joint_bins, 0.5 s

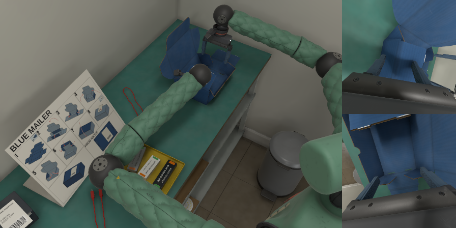R joints 80 51 -67 87 90 -102 -74, 858 -373 110, -4 14 -99, 94 34 1, 110. L joints 80 17 -77 102 52 -76 111, 803 -193 93, 53 -35 -78, 29 -79 55, 70. Torso joints 463. Base. Camera 35 543 1127, 50 -40 -77, -62 -79 1

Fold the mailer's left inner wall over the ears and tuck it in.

124 130 126 120 131 135 120 224 128 128 128 128 128 128 128 163 128 128 128 128
